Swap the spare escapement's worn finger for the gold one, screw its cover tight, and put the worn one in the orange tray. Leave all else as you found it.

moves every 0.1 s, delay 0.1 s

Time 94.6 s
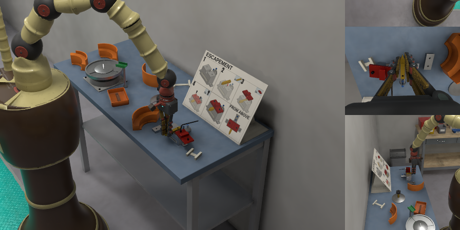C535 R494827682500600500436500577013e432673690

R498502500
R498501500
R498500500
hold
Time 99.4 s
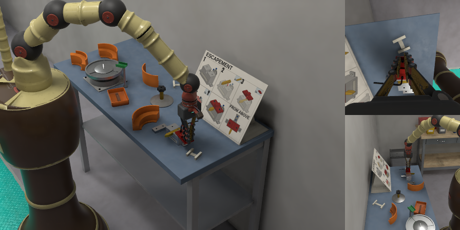C535 R518823668500600500416500446009e441683683

R497499500500500500495
R498499500500500500495
hold
hold
R498497501
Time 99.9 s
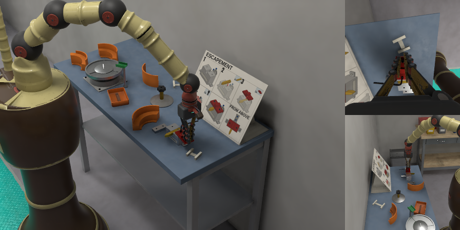C535 R518823668500600500416500446009e441683683

R498494501
R498492500
R497492500500501500500
R492495499500505500500
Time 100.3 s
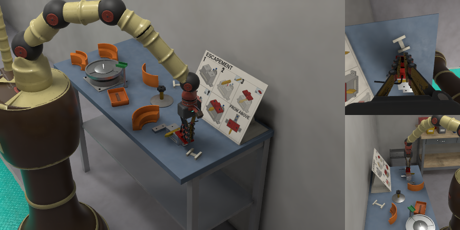C535 R517821668500600500415500447009e440682683

R488497498500509500500
R485498497500512500500
R483497497500513500500
R481498499499515500500
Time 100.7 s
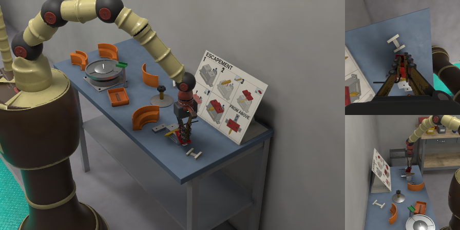C535 R512821666501600500408501461009e438678682

R479498501499517500500
R477498504500519501500
R476497506500521501500
R476498511500523501500
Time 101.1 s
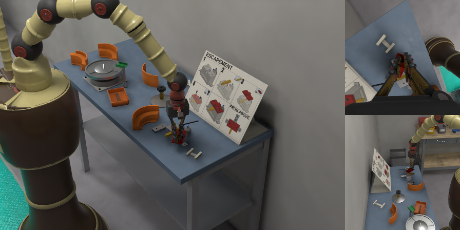C535 R503821667500600500401500488009e434674683

R476499515500524500500
R479498520500524500500
R482498523500525501500
R487497525500525501500
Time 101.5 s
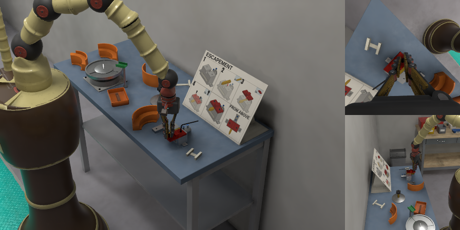C535 R494821677500600499404500529009e431669687

R491498527500524501500
R496499526500523500500
R500498524500522500500
R504498521500520500500
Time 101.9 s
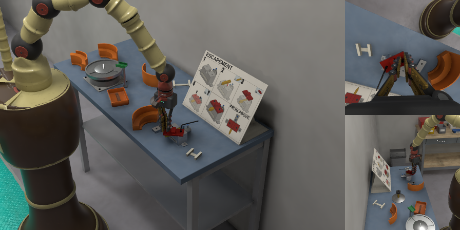C535 R493821688499600499419500559009e430668694

R506498518500518500500
R507498515500516500500
R507498513501514499500
R507498511501512499500
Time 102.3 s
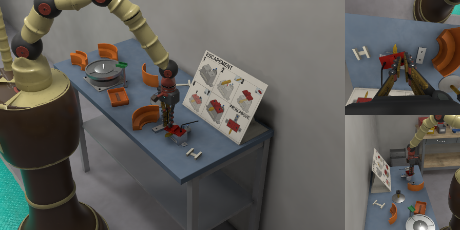C535 R496821693500600499433500574009e432669697

R506498509500511500500
R503498505500507500500
hold
R498498499
